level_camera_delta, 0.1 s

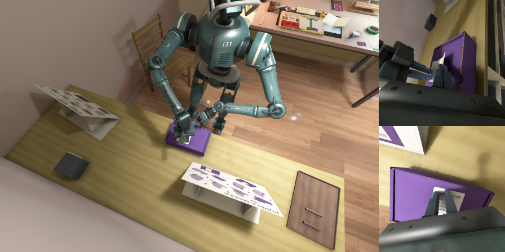R -40 923 375, 2 99 -15, -99 0 -12, 16. L -15 909 465, -84 37 -39, 16 87 47, 0. Base. Camera 1007, -2 89 45, 100 2 0

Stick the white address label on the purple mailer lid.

R500512501500500500500 L499499500500501500515 B500500500
